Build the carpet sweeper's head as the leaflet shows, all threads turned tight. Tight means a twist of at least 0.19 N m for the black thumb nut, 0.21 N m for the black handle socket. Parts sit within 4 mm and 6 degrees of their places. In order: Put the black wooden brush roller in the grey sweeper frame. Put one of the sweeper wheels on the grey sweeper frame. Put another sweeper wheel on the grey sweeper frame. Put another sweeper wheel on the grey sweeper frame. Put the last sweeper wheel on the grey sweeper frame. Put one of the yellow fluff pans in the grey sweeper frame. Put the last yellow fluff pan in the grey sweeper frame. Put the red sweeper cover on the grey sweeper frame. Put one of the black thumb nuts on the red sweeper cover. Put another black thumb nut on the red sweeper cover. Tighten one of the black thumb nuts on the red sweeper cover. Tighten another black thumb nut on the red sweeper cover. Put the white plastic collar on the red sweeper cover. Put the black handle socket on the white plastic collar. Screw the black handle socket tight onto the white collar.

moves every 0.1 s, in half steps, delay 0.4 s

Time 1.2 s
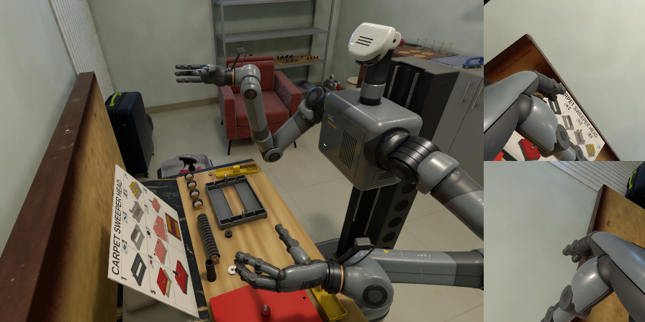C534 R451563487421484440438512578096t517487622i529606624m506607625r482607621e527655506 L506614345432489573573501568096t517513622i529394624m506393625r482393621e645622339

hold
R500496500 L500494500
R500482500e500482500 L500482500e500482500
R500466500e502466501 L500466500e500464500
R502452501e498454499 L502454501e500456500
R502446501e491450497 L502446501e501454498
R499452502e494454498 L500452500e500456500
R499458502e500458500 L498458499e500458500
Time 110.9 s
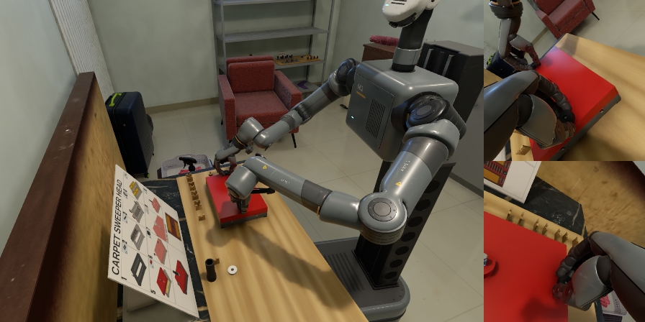C534 R479665479500600500401500512012t518533623i525558623m506564625r486543557e565632543 L496665427499600500513500401013t517466623i525433624m506438625r486457556e571608356

R500498502t499521492i500495499
Rt500516493i499490497m500493498
Rt501515493i499487495m500495499
Rt498488505i500503501m500509505r500499502
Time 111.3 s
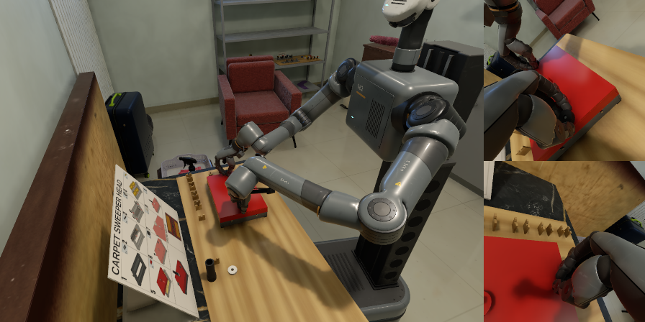C534 R479665479500600499410500543000t521546619i524556622m506553620r486543557e563634534 L496665427499600500513500401014t515466623i525433624m506437625r486457556e571608355

Rt498493505i500499501r500498510
Rt498495504
Rt499501501i500497500 L500500500500500500500
Ri500496500r500500502
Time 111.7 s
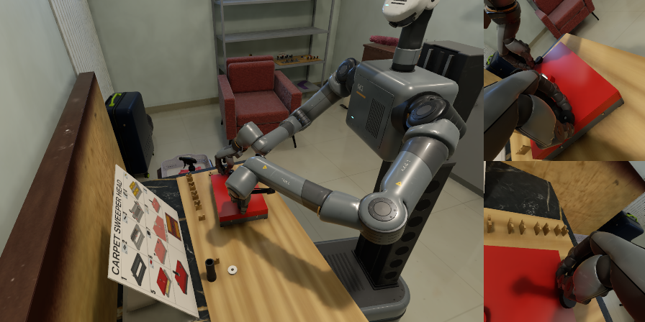C534 R479665479500600499410500543000t519547620i524557624m506550621r487542557e562634534 L496665427499600500513500401014t515466623i525434624m506437625r486457556e571608355

R500496500500498500500i500496500 Lt499475489m500515493
R500484500500492500500i500496500
R502474502500476500500t500503499i500500499m500499500
R504476503500446500500t500496500i501506500m500504500
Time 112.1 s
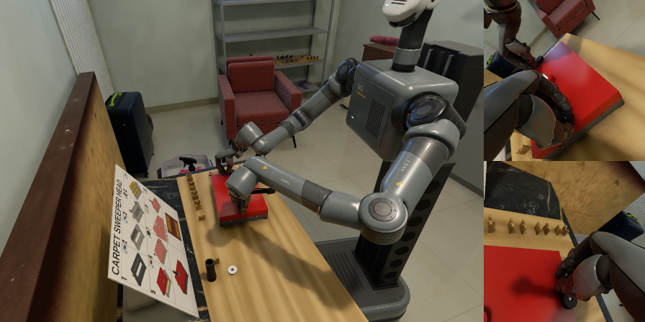C534 R479665479500600499410500543000t517542624i524556624m506558624r487540567e562634534 L496665427499600501514501401014t514466623i525434624m506437625r486457556e571608355

R509482506500420500500t500486500i501511500m500510500 Lt501475490m500516493
R515488509500402500500t500481500i501514500m500513500e521460590
R520494510500394500500t500484500i501512500e519446591
R520498510498392500500
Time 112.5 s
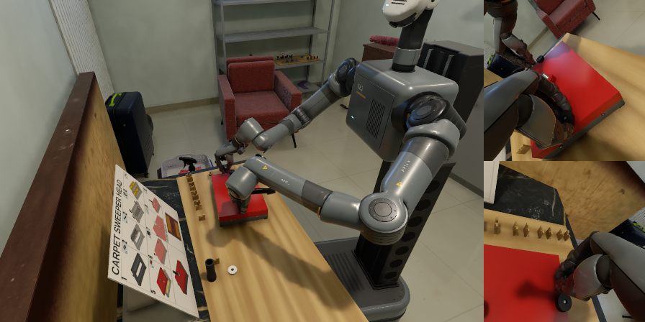C534 R479661479500600500403500523000t517542623i524556624m506558624r487540567e563632540 L496665427499600501514501401014t514466623i525434624m506437625r486457556e571608355

R519500508498396500500
R515502507498408500500t500499500
R509506506498426500500
R504512503498452500500
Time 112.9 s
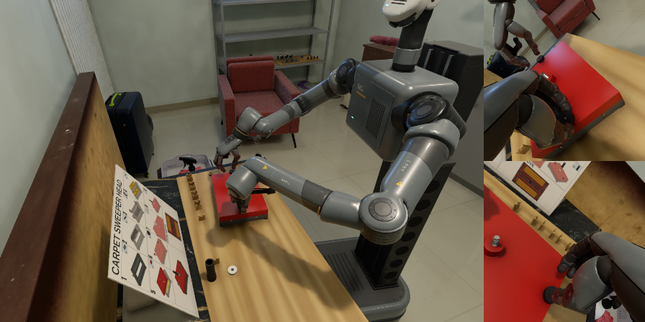C534 R483660481500600501413500450031t517523624i526570625m506571624r487540567e567622557 L496665427499600500514501401014t514466623i525434624m506437625r486457556e571608355

R500516500500476500500 Lt502475489
R500518498500490500500
R500516500t500504500i500496500m500497500
R502512500t500505500i500495500m500496500
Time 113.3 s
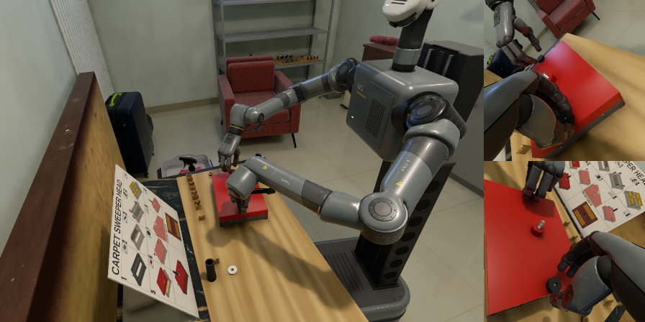C534 R485661482499600500452500412033t517522624i526571625m506571624r487540567e563613562 L496665427499600500513501401014t514466623i525434624m506437625r486457556e571608355

R500508500t500505500i500495500m500496500
R500504500t500504500i500495500m500496500
Rt500499500i500495500m500496500 Lt503475490
Ri500495500m500496500
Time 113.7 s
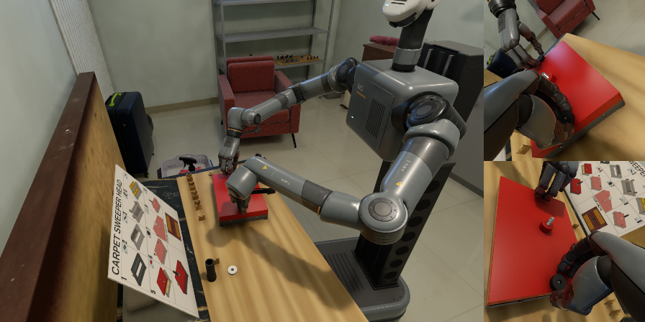C534 R485665482499600500456500410027t517525624i525568625m506569624r487540567e563614561 L496665427499600500513501401014t515466623i525434624m506437625r486457556e571608355

Ri500499500m500496500
Rm500496500
Rm500496500
Rm500495500
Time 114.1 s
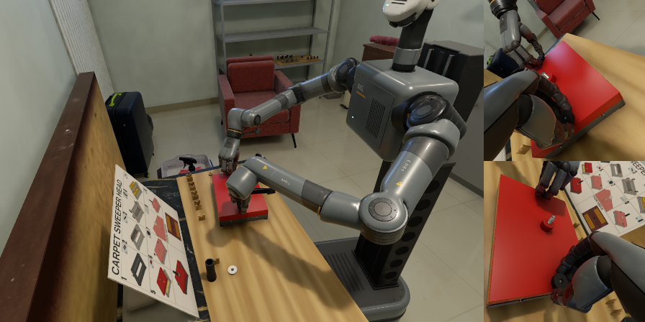C534 R485665482499600500456499410022t517525624i525563625m506564624r487540567e563614561 L496665427499600500513501401014t516466623i525434624m506437625r486457556e571608355

Rm500495500
Ri501505500m500510500
R500498500500500498500i501506500
R502498500500502498500i501507500
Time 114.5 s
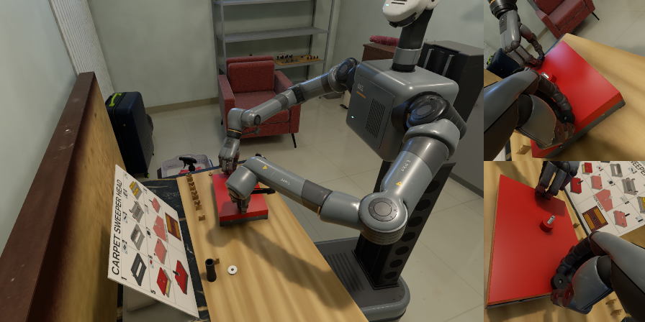C534 R485665482499600500456499410020t517525624i525564625m506560624r487540567e563614561 L496665427499600500513501401014t516466623i525434624m506437625r486457556e571608355

R504498501i500503500
R508500502i500500499
R508498502i500498500
R506500501
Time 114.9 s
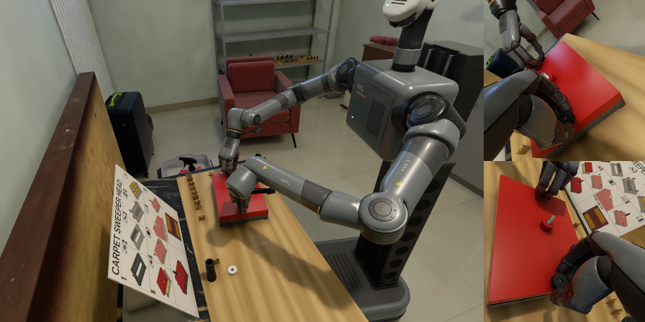C534 R485665482500600500455500411027t517525624i526569625m506568624r487540567e563614561 L496665427499600500513501401014t516466623i525434624m506438625r486457556e571608355

hold
Lt504474490i499513496
Rt500504500i500496500m500496500
Rt500505500i499495500m500495500 Lt503475490m500515493
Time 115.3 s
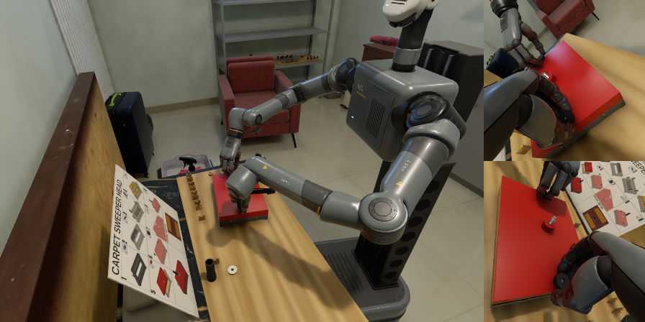C534 R487665482500600500455500411027t517525624i526569625m506569624r487540567e564614562 L496665427499600500513500401014t516466623i525434624m506438625r486457556e571608355

Rt500505500i499494500m500495500 Lt502482493i500509497m500511495
Rt500504500i500499500m500495500 Lt502483494
Rt500501500i500498500m500499500
Rt501512496i499492497m500494497r500500499
Rt502522492i499487495m500490495r500500497
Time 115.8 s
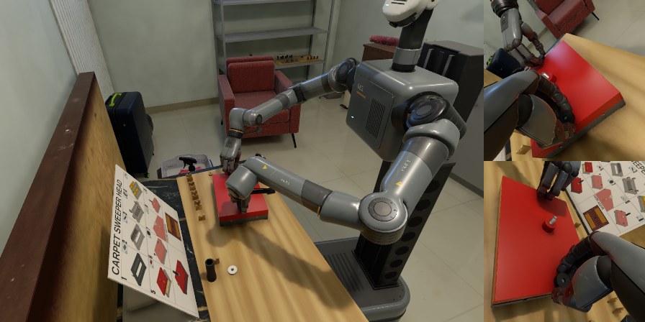C534 R487665482500600500455500411019t517529624i525565625m506565625r487540567e564614562 L496665427499600500513500401014t516466623i525434624m506438625r486457556e571608355

Ri499488496
Ri499488496m500490496r500500497
Rr500500497
Rr500500497
Rr500500497
hold
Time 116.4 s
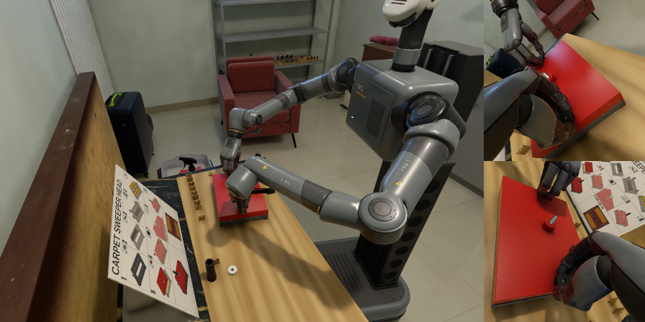C534 R487665482500600500455500411015t516532623i525563624m506563624r487540564e564614562 L496665427499600500513500401014t517467623i525434624m506438625r486457556e571608355

Rr500501497
hold
hold
R500500502500542500500t503519493r500501498
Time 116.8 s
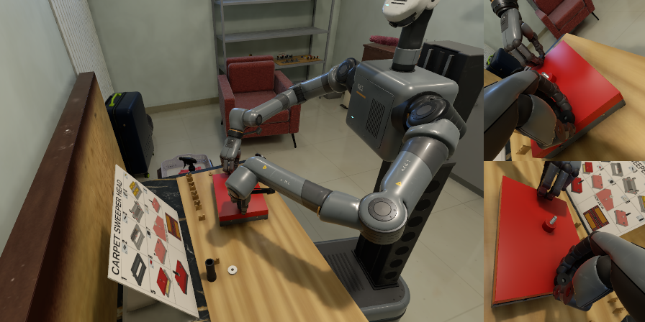C534 R487665482500600500455500411015t516532623i525563624m506563624r487540560e564614562 L496665427499600500513500401014t517467623i525434624m506438625r486457556e571608355

R500500502502584500500e540544496
R502500500502600500500t505522492i499486496m500488495r500501499 Lt502481493
R502500502500598502500t507525490i499485495m500486494 Lt502478492i499511497m500513495
R502498500500564502500t509528489i499484495m500485494 Lt503475490i499513496m500514494
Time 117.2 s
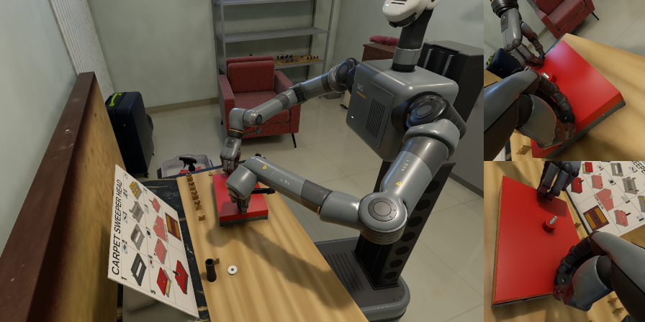C534 R487665482501600500445500417015t515532623i525563624m506563624r487542557e565615562 L496665427499600500513500401014t517466623i525434624m506438624r486457556e571608355

Rt511528489m500486494 Lt503477491i499512496
Rt513528489m500489495 Lt502483494i500509497m500511495
Rt513529488i499484494
Rt511522492i499488496m500492496 Lt501487496i500507498m500508497
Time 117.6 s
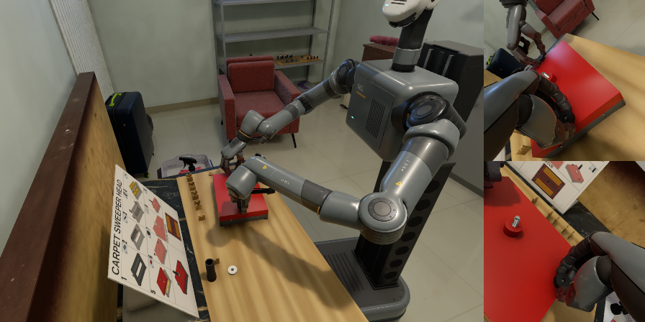C534 R487665482500600499406500465013t511532622i525563625m506561624r486543556e572626557 L496665427499600500513500401014t517466623i525434624m506437625r486457556e571608355

R500500500t503508498i500496499m500497499 Lt500495499i500502500m500503499
Rt500499500i500501500m500501500 Lt500501500i500499500m500499500
Rt500499500m500501500 Li500499500m500499500
Rt500499500i500502500m500502500 Lt500501500i500498500m500498500
R500498500t501498500i500502500m500502500 L502498500t500502500i500498500m500498500
R500496500t502495500i501505500m500506500r500499502 L502496500t500508500i501494500m500493500r500501502
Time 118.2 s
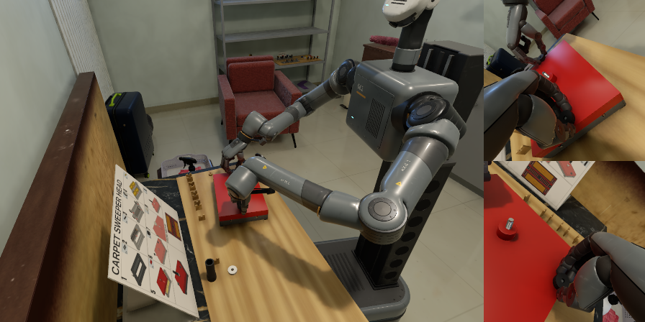C534 R487665482500600500406500466015t510531623i525563625m506561624r486543556e572626556 L496665427499600500513500401016t516467623i525433624m506437625r486457556e571608355

R500496500t505491500i501508499m500508500r500499505 L500496500t500510500i501492501m500491500r500502506
Rt505493501i501506500r500498506 Lt500507500i500495501m500493500r500503506
Rt504497501i500503500r500498506 Li500499500m500498500r500502506
Rr500499505 Lt500501500i500503500r500501505
R500498500m500501501r500500504 Li500504500
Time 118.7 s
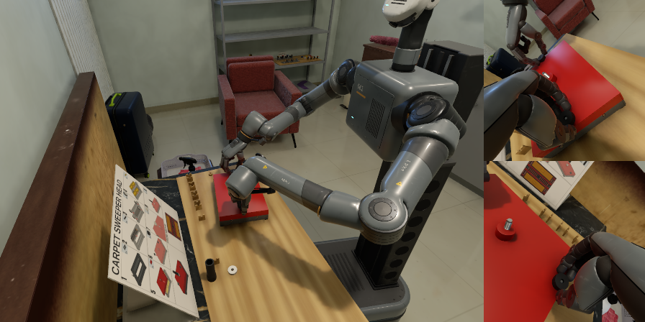C534 R487665482500600500406500466025t511526623i525568625m506566624r487542557e572626556 L496665427499600500513500401027t516473623i526428624m506431625r486457557e571608355

R500486500500494500500t501500500 L500492500m500501500
R500474500498486498500t501500500 L502482500500498500500t500504500i500498500m500497500r500500501
R500470500495468495500 L502466500t500509500i501492500m500492500
R500474500494448491500 L500456500m500493500
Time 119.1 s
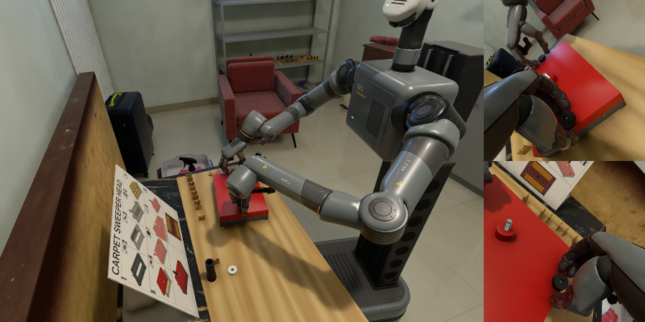C534 R487665482500600500406500466034t516521624i526572625m506571624r487540565e572626556 L496664427499600500513500401034t516478623i526426625m506427625r487460565e571608355

R500486502492436488500 L500460500
R498494502492432488500t500498500i500502500m500503500 L500474500i500499500
R498498500490430490500t500496500i500504500m500504500
R498500498490428490500
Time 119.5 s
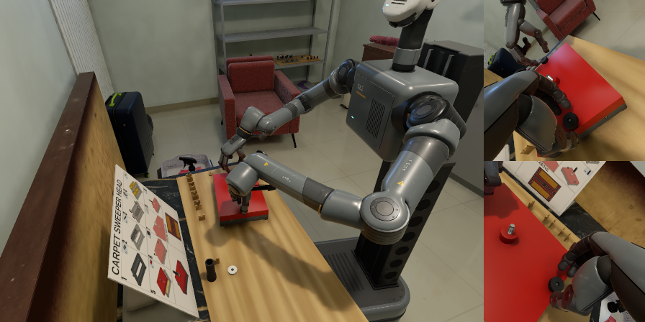C534 R487660482503600498413502450035t517521624i526572625m506572625r487540566e569620560 L496659427499600500514500401044t516483623i526423625m506422625r487460566e571605354

R500500498490430488500 L500500500
R501500496492436488500
R498512498493454493500
R500526498495472495500t500504500i500497500m500496500
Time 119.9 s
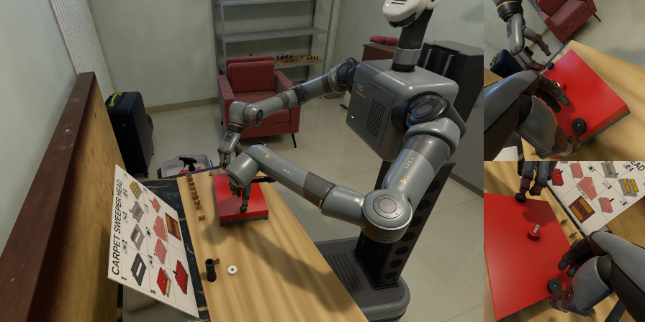C534 R487659483512599497449503414040t517519624i526575625m506575625r487540567e561613560 L496655427499600500514500401050t516487623i527420625m506420625r487460566e571604353

R502530500498486498500t500506500i500495500m500494500
R500526502t500506500m500494500
R500516502t500505500i500495500m500494500
Rt500504500i500495500m500494500
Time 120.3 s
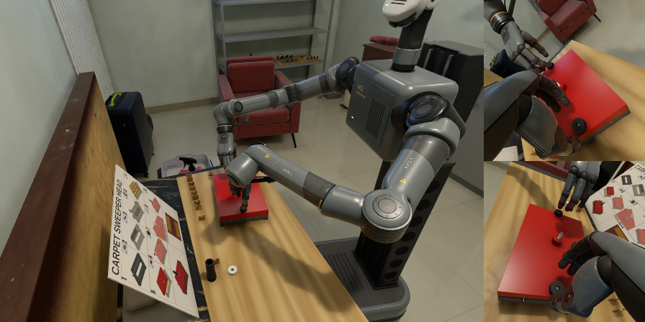C534 R487660482520598497487500401042t517518624i526576625m506576625r487540567e553612553 L496655427499600500514500401050t516487623i527420625m506420625r487460566e571604353

Rt500504500i500495500m500494500
Rt500504500i500495500m500494500
Rt500499500i500495500m500495500
Rt500499500i500495500m500495500
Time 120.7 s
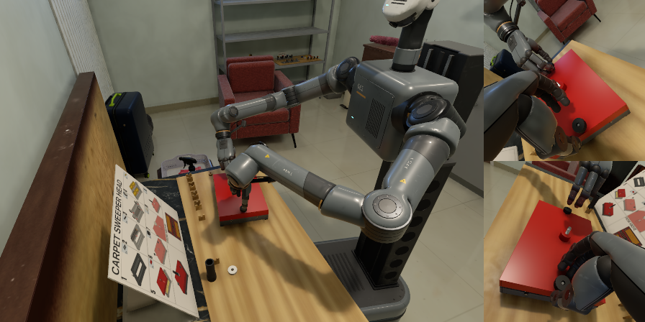C534 R487665482521598498491500400030t517524624i526571625m506569625r487540567e553613551 L496655427499600500514500401050t516487623i527420625m506420625r487460566e571604353

Ri500495500m500500499
Ri500495500
Ri499494500m500501500
Rt500505499i500498499m500498500
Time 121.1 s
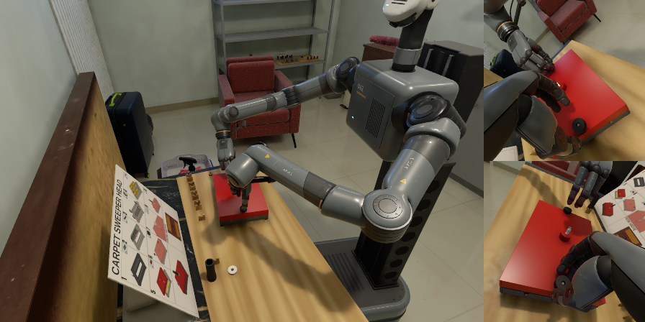C534 R487665482520598498491500400021t517526624i525564625m506563625r487540567e553613551 L496655427499600500514500401050t516487623i527420625m506420625r487460566e571604353

Rt501509498i500497498m500496499r500500498
R500502502t501512497i500495497m500494498r500500497 L498500500
Rt501510498m500495499
Rm500495499r500500497
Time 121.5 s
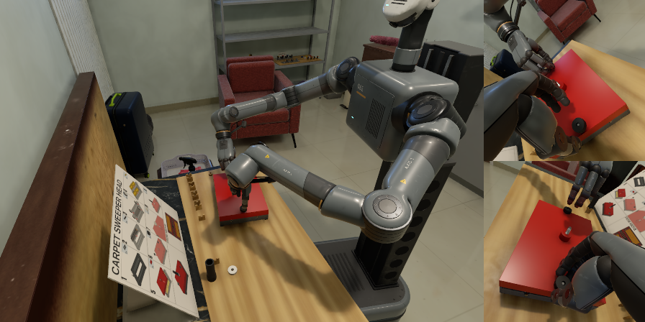C534 R487665482520598498491500400020t517525624i525560626m506563624r487540567e553613551 L496655427499600500514500401050t516487623i527420625m506420625r487460566e571604353

Rt501510498r500500497
Rm500495498r500500497
Rr500500497 Li500499500m500501499
Lt501506501i501492501m500511495
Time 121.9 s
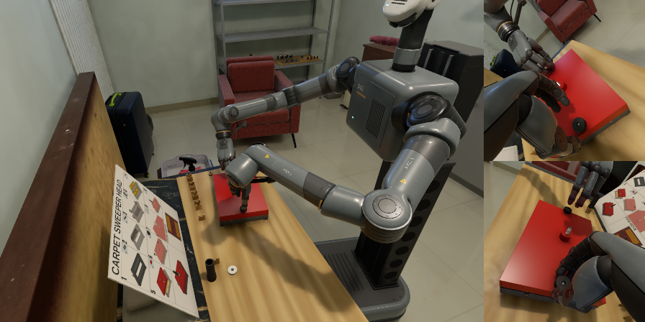C534 R487665482520598498491500400017t517527623i525561624m506562624r487540564e553613551 L496655426499600500514500401050t516487623i527420625m506420625r487460566e571604354

Rr500501497 Lt500515501i501486501m500526481
Lt500522499i502480499m500532464
Lt501519498i502483498m500523460
Rt500510498r500501499 Li501489498m500510471
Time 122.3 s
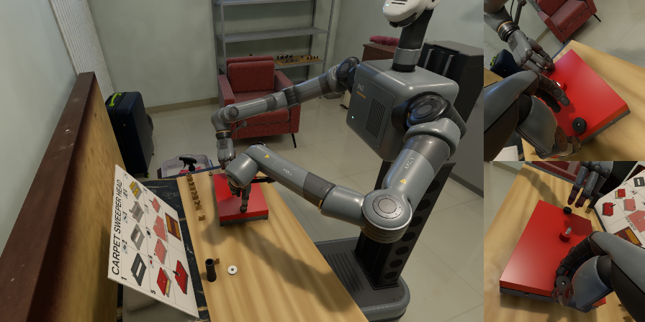C534 R487665482520598498491500400017t517528624i525561624m506562624r487540560e553613551 L496655427499600500514500401050t516487623i527419625m506421624r487460566e571604354

Lt500505499m500501488
Lm500500495
hold
L499500496500498502500t500494502i499510502
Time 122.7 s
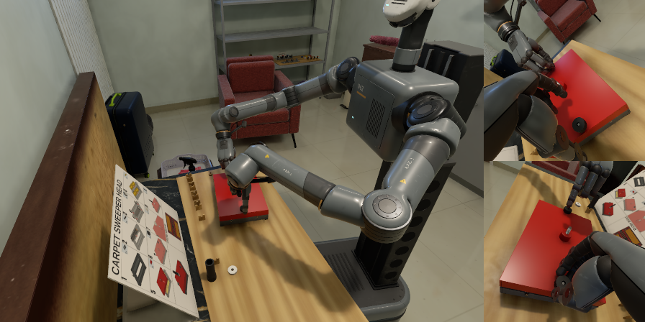C534 R487665482520598498491500400017t517528624i525561624m506562624r487541557e553613551 L496655426499600500514500401067t517510623i529397624m506456583r487460566e571604354

L496500487500494502500t500489502i498516501
L493500464499486506500t500486502i499515499
L489500433498476512500t500489499i499511493
L484502407497466516500t500491494i499510486
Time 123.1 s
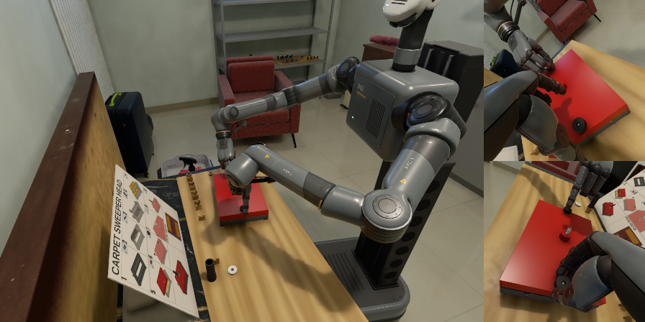C534 R487665482520598498491500400017t517528624i525561624m506562624r487542557e553613551 L496655426499600500514500401068t517512622i529397624m506456575r487460566e571604353

L481506390498460520500t500491488i499511486
L478522384498458522500t500489485i499509491
L478546384496456522500t500490489i500503497e563500470
L479566390496458520500t500496495i500502500
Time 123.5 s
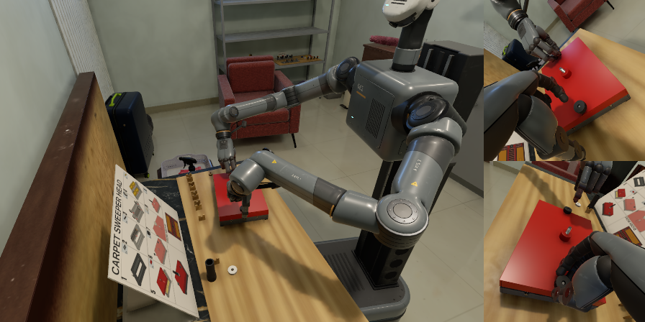C534 R487665482520598498491500400017t517528624i525561624m506562624r487542557e553613551 L493655413491600498531501405042t517495623i527417618m506456575r487460566e579603346

L481576398497462518500t500497498
L485568420497472516500
L491544453496482509500t500495499i500504499m500500499r500500499
L494522478t500499500i500501499m500501500r500499500
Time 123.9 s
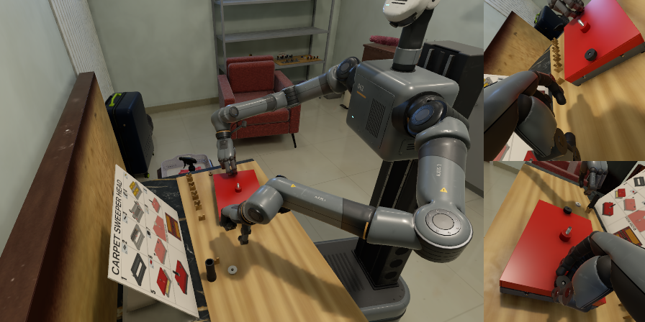C534 R487665482520598498491500400017t517528624i525561624m506562624r487542557e553613551 L488663388478597491559506419026t517484608i527425609m506456575r487460566e593603340

L497508493500498502500m500500501r500500501
Lt500501500i500498500m500500501r500500501
hold
hold
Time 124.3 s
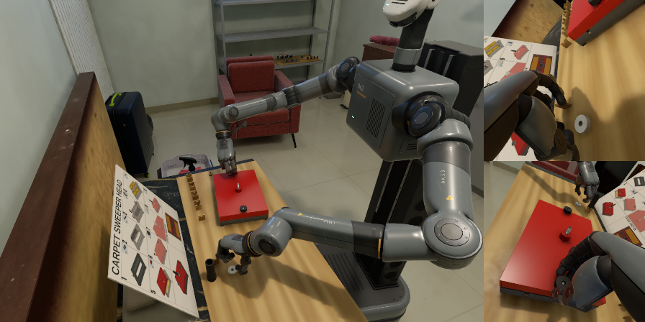C534 R487665482520598498491500400017t517528624i525561624m506562624r487542557e553613551 L485673376473595486570509429021t517480607i526428609m506456574r487460566e597608340

L500514502
L500526502
L500528500
L498524500
Rt500510497i500496499m500494498r500501499 L498522502
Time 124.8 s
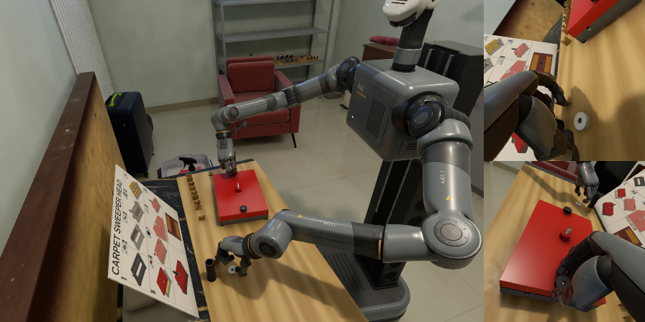C534 R487665482520598498491500400017t517528624i525561624m506562624r487542557e553613551 L485673375472595486570510429023t517481607i526426608m506456575r487460567e597608340

L500518500t500498500i500502500
L500514500t500495500i500505500
L500510500
Li499504500
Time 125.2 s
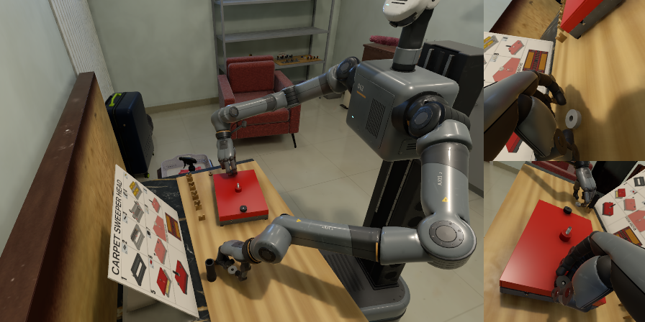C534 R487665482520598498491500400017t517528624i525561624m506562624r487542557e553613551 L485679376472595486570510429023t517481607i526426608m506456575r487460567e596611342

Li500504501
L500506502t501498501i500504501
Lt501497501i500505500
Lt501496501i500505500
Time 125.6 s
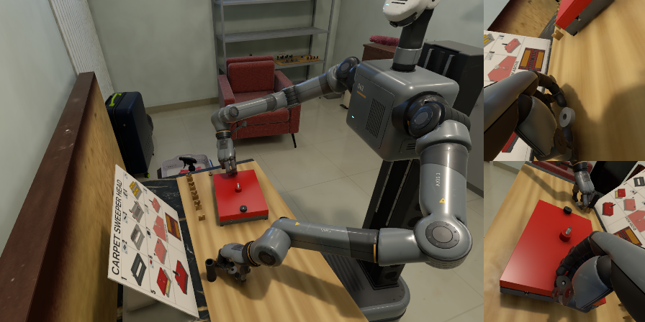C534 R487665482520598498491500400017t517528623i525561624m506562624r486543556e553613551 L485681375472595486569510429018t517478607i526431608m506456575r487460567e596612342

Lt501496500i500505500
Lt501500500i500501499
Lt501498499i500503498m500500497r500500498
L500504498t501497499r500500497
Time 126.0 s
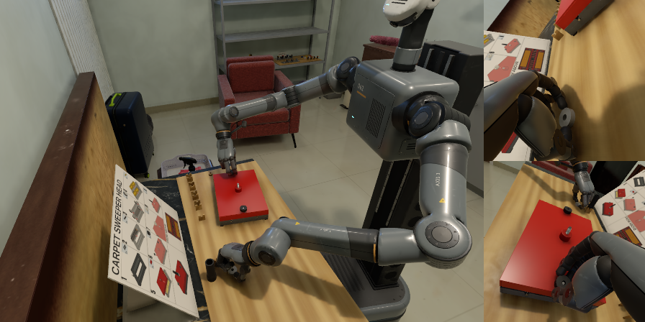C534 R487665482520598498491500400017t517528623i525561624m506562624r486543556e553613551 L485681376472595486569510429013t517476607i526436609m506456575r487460567e596612342

L502490502500498500500t501496499i500504498m500500497r500500497
L500470508m500500497r500500497
L502440533500492500500t501499499i500504499m500500497r500500497
L504418562500486500500i500503500m500500497r500500497
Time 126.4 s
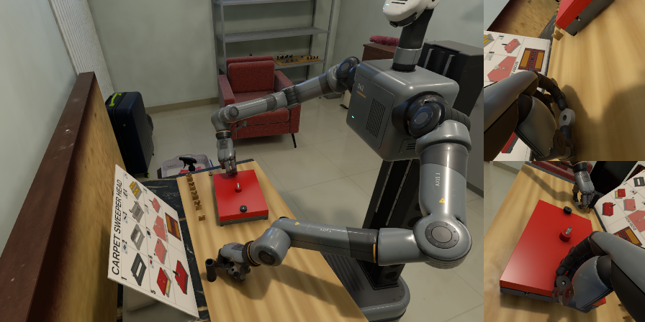C534 R487665482520598498491500400017t517528623i525561624m506562624r486543556e553613551 L485682376472595486569510429011t517475607i525437609m506456574r487460566e596612342

L506408595500478500500i500503499m500500497r500499498
L506410617500472500500t500499500m500500499
L506430627500468500500i500504498m500500499
L505454629500468502500t500498499
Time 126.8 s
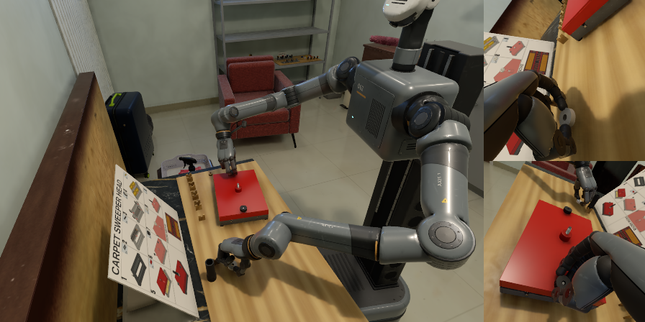C534 R487665482520598498491500400017t517528623i525561624m506562624r486543556e553613551 L485673380473595485572510432010t517474607i525437609m506456570r487460562e598612342

L505478631500468502500i500504498m500500498r500499499
L507494632500468500500t501497498i500505498r500499498
L507500630500470500500m500499498
L508500628500470500500m500499498r500499498e439524604
